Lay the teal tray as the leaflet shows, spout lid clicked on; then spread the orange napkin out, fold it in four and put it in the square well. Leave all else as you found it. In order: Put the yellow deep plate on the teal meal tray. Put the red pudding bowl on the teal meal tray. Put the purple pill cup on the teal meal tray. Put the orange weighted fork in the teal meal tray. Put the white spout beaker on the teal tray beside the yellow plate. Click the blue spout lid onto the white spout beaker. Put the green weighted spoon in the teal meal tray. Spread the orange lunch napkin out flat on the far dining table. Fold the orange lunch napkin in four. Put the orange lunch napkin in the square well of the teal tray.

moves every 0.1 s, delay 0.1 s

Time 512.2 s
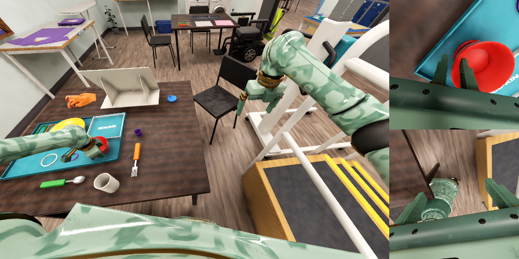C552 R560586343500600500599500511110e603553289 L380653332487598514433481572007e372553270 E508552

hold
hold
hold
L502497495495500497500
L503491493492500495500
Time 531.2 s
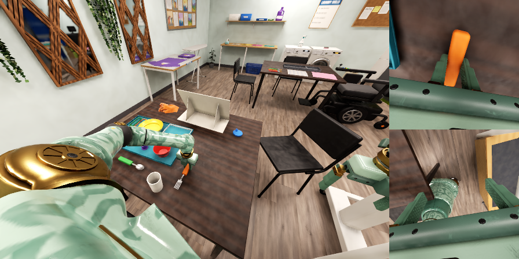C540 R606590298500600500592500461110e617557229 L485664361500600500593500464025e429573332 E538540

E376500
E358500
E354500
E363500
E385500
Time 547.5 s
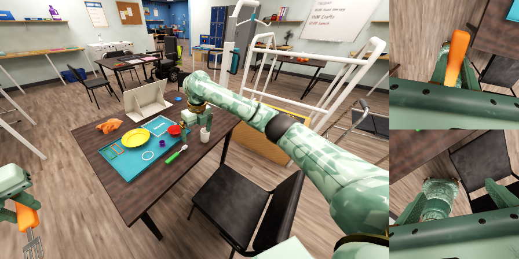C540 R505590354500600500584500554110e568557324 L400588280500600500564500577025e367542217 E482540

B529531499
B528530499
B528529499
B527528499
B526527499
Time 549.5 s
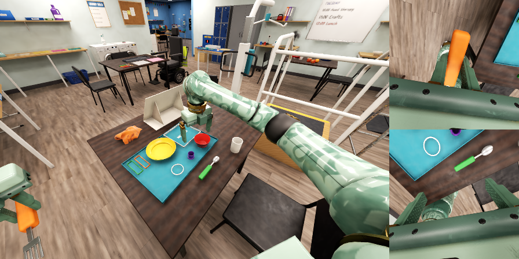C540 R505590354500600500584500554110e568557324 L400588280500600500564500577025e367542216 E482540

hold
hold
hold
hold
hold
R510506505502503500500
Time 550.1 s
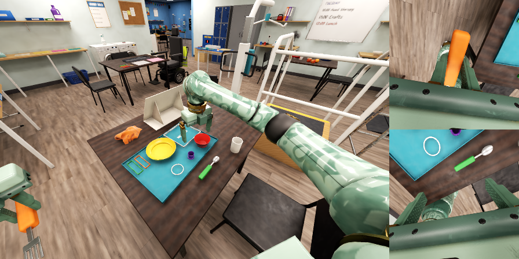C540 R505589354500600500584500554110e568557324 L400588280500600500564500577025e367542217 E482540

R520513510504505500496
R531520516505508500500
R538523519507510500500e525522488
R541526521507511500500e526524485
R541526521508511500496e525523484
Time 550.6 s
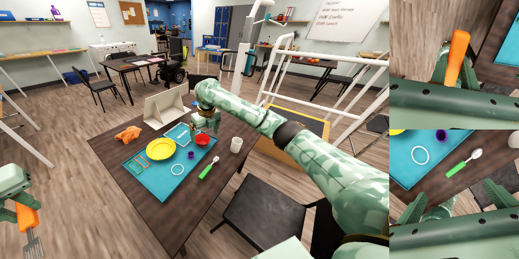C540 R516597360501600507589496545106e576563321 L400588280500600500564500577025e367542217 E482540

R540526522508511500500
R541526522508512501500
R541526521508511501500
R541525521508511501496
R541525521508511502500
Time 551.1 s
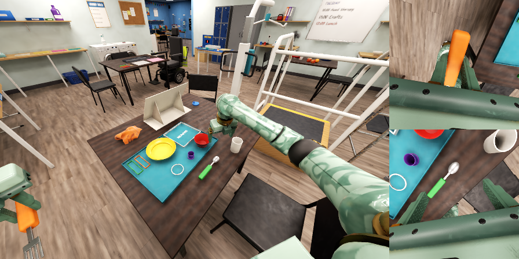C540 R539612373502598521597493523098e590574311 L400588280500600500564500577025e367542217 E482540

R540525521508511502500
R541526522509511502500
R541525522509511503495
R540525521508510503500
R539524521508510503500
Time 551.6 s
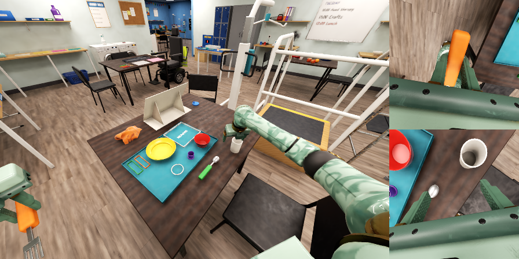C540 R560625384503594534600496503093e599577304 L400588280500600500564500577025e367542217 E482540

R533521517507509503500
R526516513506507503500
R513508507
R504503502
hold
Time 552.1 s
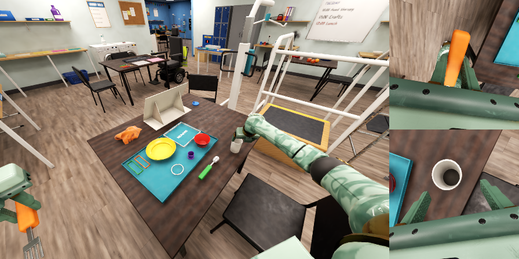C540 R573634391504591542600500491093e600579302 L400588280500600500564500577025e367542217 E482540

hold
R500499500
hold
R497503504
R492510510
R491516514
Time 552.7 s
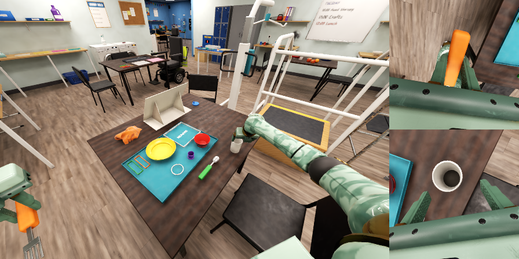C540 R572636393504591542600500491093e597580303 L400588280500600500564500577025e367542217 E482540

R495519513
R499521511
R501521510
R501521509
R501520509
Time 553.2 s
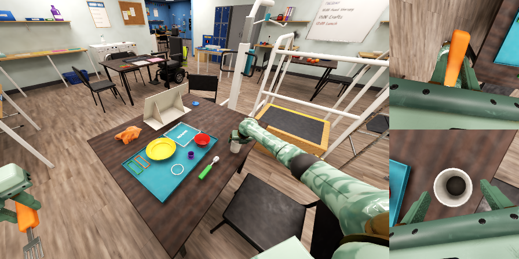C540 R570646399504591542600500491093e587581308 L400588280500600500564500577025e367542217 E482540

R501515506
R501507503
hold
hold
hold
R500500500500500500496
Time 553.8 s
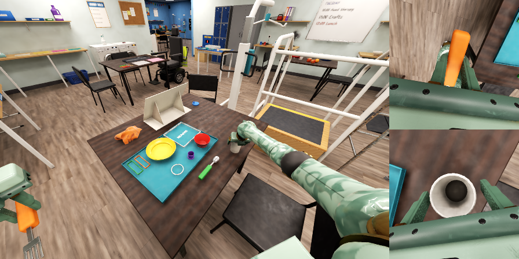C540 R571650401504591542600500491093e583581309 L400588280500600500564500577025e367542217 E482540

hold
R500499500500500500496
hold
R500499499500500500496
hold
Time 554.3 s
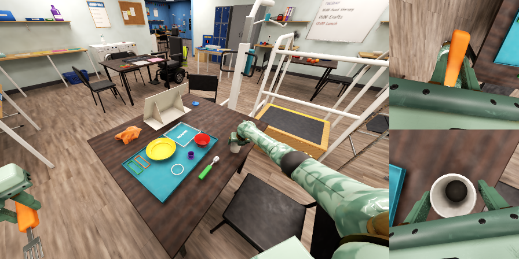C540 R571650401504591542600500491085e583581310 L400588280500600500564500577025e367542217 E482540

R500500500500500500496
R500500500
R500500500501500500496
hold
R501499499500500500496
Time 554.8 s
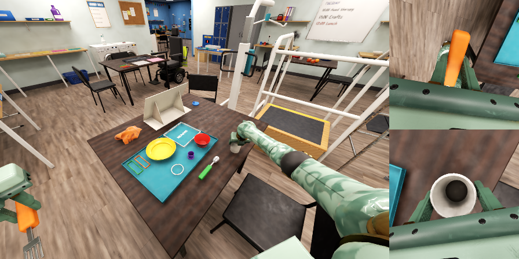C540 R571651401504590542600500491073e583581309 L400588280500600500564500577025e367542217 E482540

R500499499
R500499500500500500496
hold
R500500500500500500496
hold
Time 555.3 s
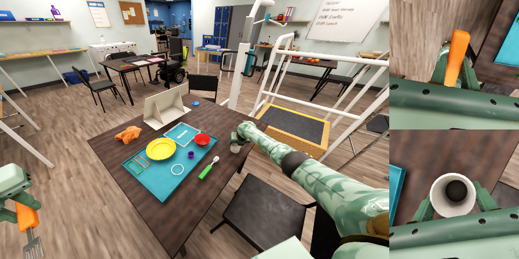C540 R571650401504591542600500491065e583581309 L400588280500600500564500577025e367542217 E482540

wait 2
R500488499
R497476499
R487470494
R474472489
R463476484
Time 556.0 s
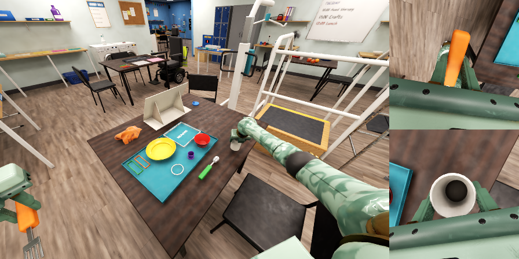C540 R567642399504591542600500491065e588581308 L400588280500600500564500577025e367542217 E482540

R457480481
R453483479
R452484479
R451488479
R451492479
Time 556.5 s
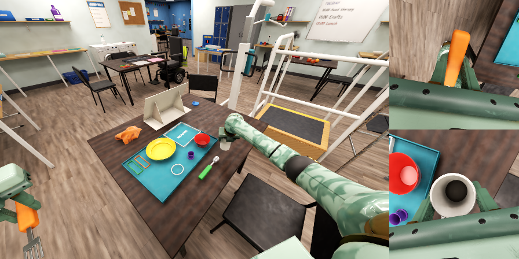C540 R545632390504590542600500491065e583585307 L400588280500600500564500577025e367542217 E482540

R451495478
R451497478e476507502
R451499478
R451501478
R451503478
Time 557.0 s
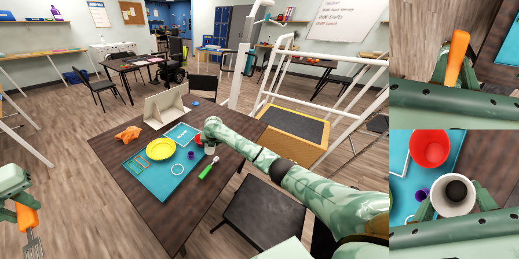C540 R519630378504591542600500491065e570589307 L400588280500600500564500577025e367542217 E482540

R452505478
R452507478
R453510478
R453513478e465501494
R455513479e466499494
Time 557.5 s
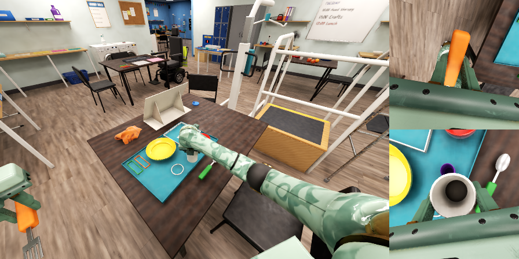C540 R494634367504591542600500491065e551592304 L400588280500600500564500577025e367542217 E482540

R462511482e470498494
R471509486e476499495
R484504493
hold
hold
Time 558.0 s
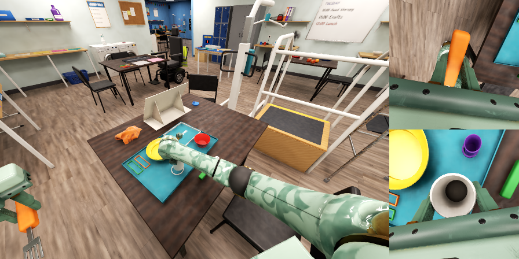C540 R479639361504591542600500491065e541591303 L400588280500600500564500577025e367542217 E482540

R501500499
hold
hold
R497507501
R494515502
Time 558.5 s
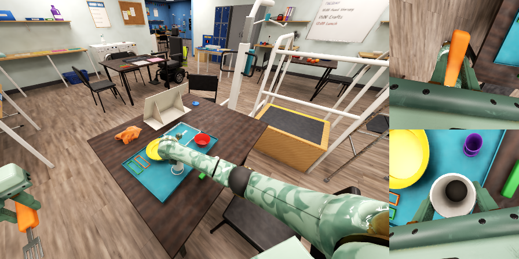C540 R479639361504591542600500491065e540591302 L400588280500600500564500577025e367542217 E482540

R495517501
R498513500
R500511499
R500511499500500500517
R500507500
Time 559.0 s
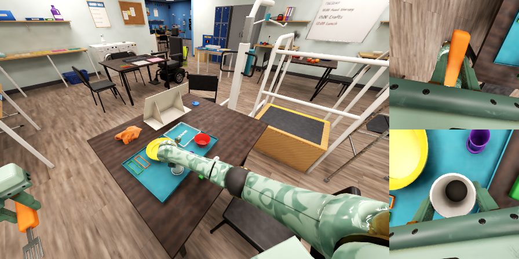C540 R477647361504591542600500491065e538591302 L400588280500600500564500577025e367542217 E482540

hold
hold
R501500499
hold
hold
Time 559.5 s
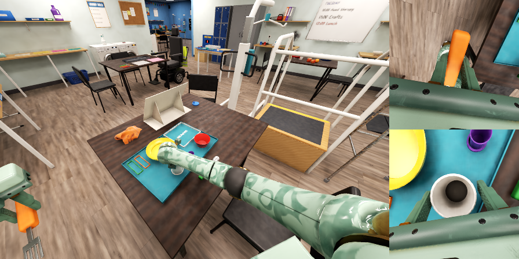C540 R477648361504591542600500491082e538591301 L400588280500600500564500577025e367542217 E482540

hold
R500488495
R499477490
R500469486
R504468486500498500500e511505499
R517474490499488500500e529506503
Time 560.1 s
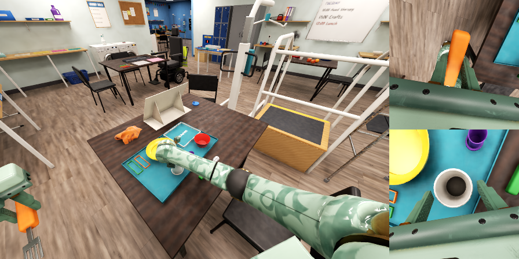C540 R477639357503591542600500491082e541593300 L400588280500600500564500577025e367542217 E482540

R531481495499477500503e549506506
R543489500498470500500e564502507
R548494501498467500500e569496506
R550495502498465499500
R550495501499465499500
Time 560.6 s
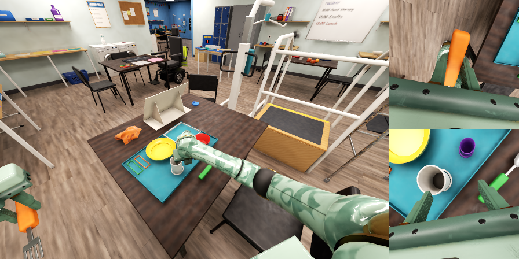C540 R493632355487591539595500530085e565594303 L400588280500600500564500577025e367542217 E482540

R551495501499465500500
R552496500498465500504
R552495501498466499500
R552495500499466499500
R551495500499466499500
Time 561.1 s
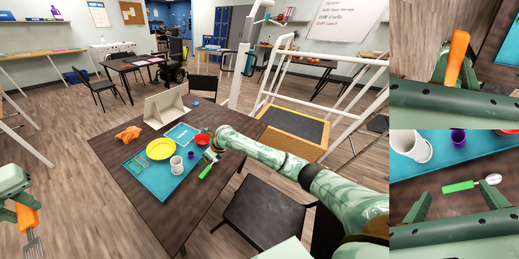C540 R522629355468592521555500584089e600582300 L400588280500600500564500577025e367542217 E482540

R553494500499465499503
R553495500499465499500
R552495500499466499500
R553495499500466499500
R553495499500466498503
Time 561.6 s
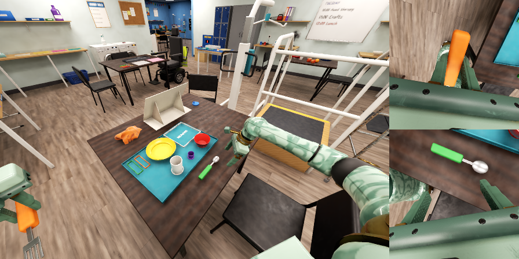C540 R549627355463593499496500600092e612571296 L400588280500600500564500577025e367542217 E482540

R553495499500465498500
R552495500500466499500
R545496500500471499500
R536496500500477499500
R520498499500487499500
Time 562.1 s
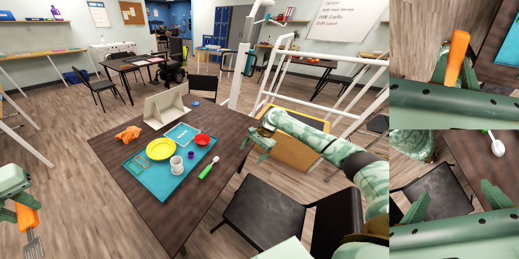C540 R573625355470594481446500584095e614567297 L400588280500600500564500577025e367542217 E482540

hold
hold
hold
B500501499
B501504497
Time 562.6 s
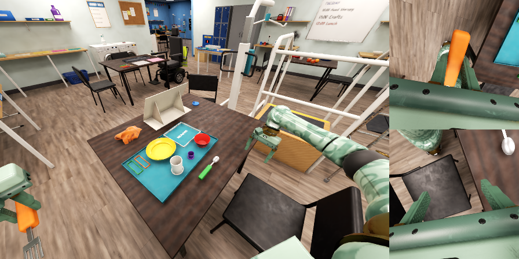C540 R578625355473594478437500578095e614567298 L400588280500600500564500577025e367542217 E482540

B502510494
B503515491
B504520487
B505525484
B506530480
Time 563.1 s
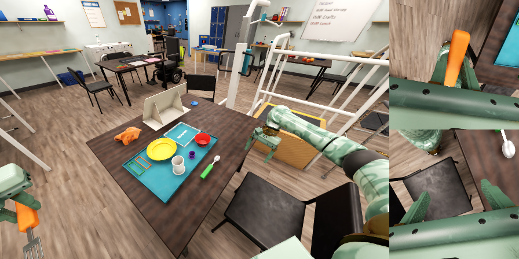C540 R578625355473594478437500578095e613567298 L400588280500600500564500577025e367542217 E482540

B507535477
B508540474
B509544471
B510547469
B511552466
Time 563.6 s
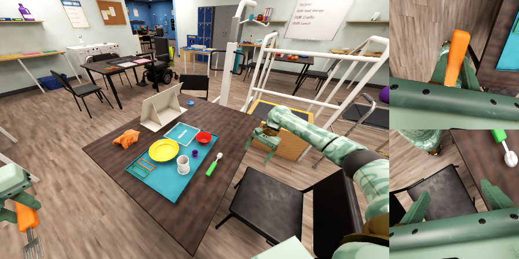C540 R578625355473594478437500578095e615567300 L400588280500600500564500577025e370542216 E482540

B512556464
R499499500 B513559461
B513561460
B514564458
B515566457
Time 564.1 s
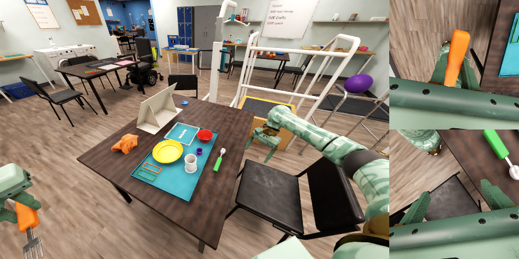C540 R578625355473594478437500578095e613567298 L400588280500600500564500577025e367542217 E482540

B516569455
B516570454
B516572453
B516572453
B517574452
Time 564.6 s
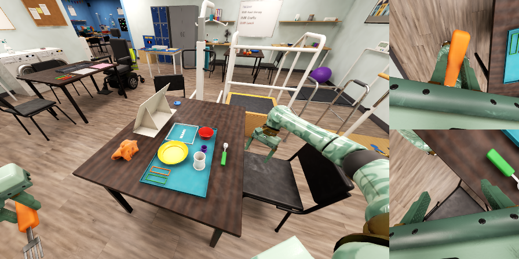C540 R578625355473594478437500578095e613567298 L400588280500600500564500577025e367542217 E482540

B517573452
B517573452
B516572452
B516572452
B516571453
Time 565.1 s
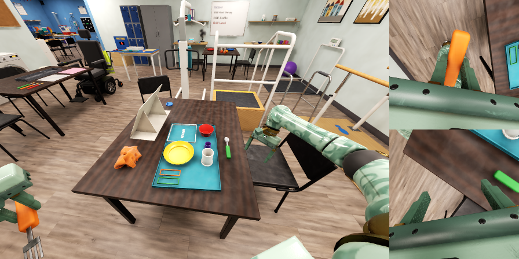C540 R578625355473594478437500578095e613567298 L400588280500600500564500577025e367542217 E482540

B515569455
B515567457
B515566457
B514562459
B513559461
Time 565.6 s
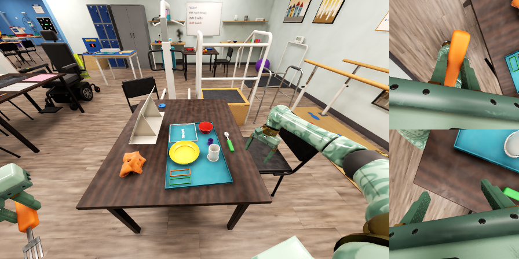C540 R578625355473594478437500578095e614567298 L400588280500600500564500577025e367542217 E482540

B512555464
B511553465
B510550468
B509546470
B509541474
